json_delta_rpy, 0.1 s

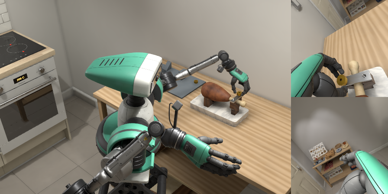R 348 -399 534, 88 28 -38, 34 -94 8, 96, tips 15 -12 123, 21 106 124, 4 106 125, -13 107 122, -28 104 102. L 520 488 158, 0 0 -100, -92 40 0, 27, tips 15 -26 124, 24 -68 125, 6 -67 125, -10 -43 56, -22 -42 51. Base. Camera 213 -1267 1325, -10 82 -56, 100 7 -6

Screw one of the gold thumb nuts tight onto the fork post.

{"left": {"position": {"x": -0.2, "y": -0.4, "z": 0.9}, "rotation": {"roll": 0.1, "pitch": 0.1, "yaw": 11.2}, "grip": 0.30, "middle": {"middle_x": 0.0, "middle_y": -1.0, "middle_z": 0.0}, "little": {"little_x": -0.1, "little_y": 0.0, "little_z": 1.4}}}
